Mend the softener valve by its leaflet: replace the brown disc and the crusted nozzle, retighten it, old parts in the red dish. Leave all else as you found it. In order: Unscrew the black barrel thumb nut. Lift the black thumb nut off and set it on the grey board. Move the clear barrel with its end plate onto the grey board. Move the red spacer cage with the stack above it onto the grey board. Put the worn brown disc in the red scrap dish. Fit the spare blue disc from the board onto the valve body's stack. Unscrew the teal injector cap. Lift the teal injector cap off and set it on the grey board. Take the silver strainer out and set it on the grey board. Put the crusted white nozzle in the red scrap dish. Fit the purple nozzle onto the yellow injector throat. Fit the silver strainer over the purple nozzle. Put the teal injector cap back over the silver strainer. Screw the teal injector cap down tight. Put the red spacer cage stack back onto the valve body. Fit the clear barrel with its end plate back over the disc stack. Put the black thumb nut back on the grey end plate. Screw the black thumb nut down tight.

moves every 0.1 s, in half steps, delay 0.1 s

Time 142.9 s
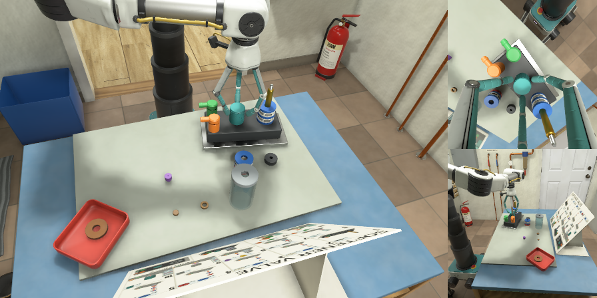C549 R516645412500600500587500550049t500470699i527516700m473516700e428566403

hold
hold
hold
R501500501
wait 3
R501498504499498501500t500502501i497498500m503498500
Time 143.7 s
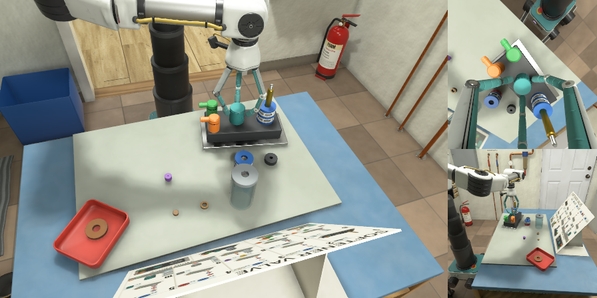C549 R516645412500600500587500550049t500470699i527516700m473516700e428566403

Rt500504501i495497500m505497500
R500498503500498500500t500505500i495497500
R500498503500490500500t500505500i495497500m505497500
R500498503500452500500t500506498i494497498m506497498
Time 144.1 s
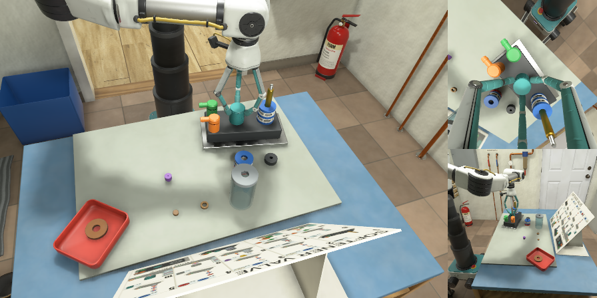C549 R516645412500600500586500552038t500475700i522513700m478513700e428566403

R501498501500410500500t500511497i487492496m513492496
R501498501500378500500t500516495i481488493m521489493
R501498501500366500500
R503498503500364500500i482488493m520490493
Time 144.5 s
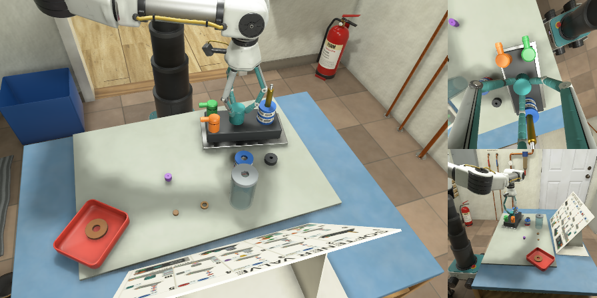C549 R516645412500600500539500592034t500477699i520512699m479512699e428563402

R503496503500362500500t500512497i486490495m516492495
R501496504500362500500
R501496504500362500500t500509498i488492496m513494496
R501498504500364500500
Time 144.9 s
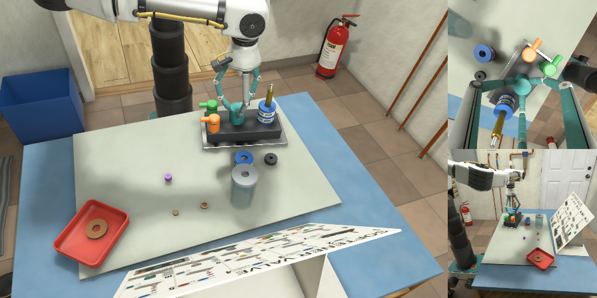C549 R516645412500600500450500586035t500476699i520512699m479512699e429559402

R501496504500364500500
R501498504500362500500t500510497i488492496
R501498504500362500500
R501496504500362500500
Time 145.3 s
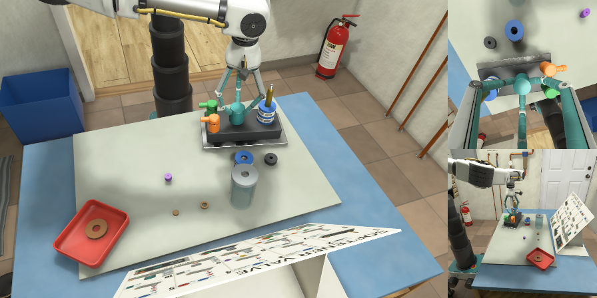C549 R516645412500600500402500522035t500476699i521512699m479512699e430556401

R500496503500364500500t500512497i485490495m516492495
R500498503500364500500t500514496i482489494m518490494
R500496503500362500500t500516495i479488492m520489493
R500496503500362500500t500511497i486492495m514493496
